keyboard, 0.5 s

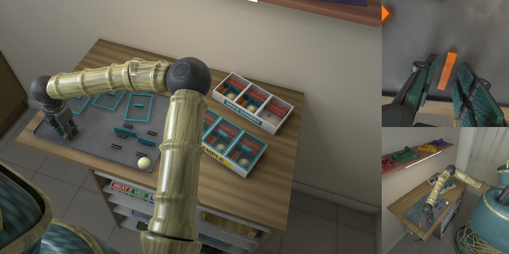R -419 927 619, 0 100 -1, 88 0 -47, 33. Base. Camera 954, 4 82 58, 100 -5 0

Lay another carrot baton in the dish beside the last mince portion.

> x24
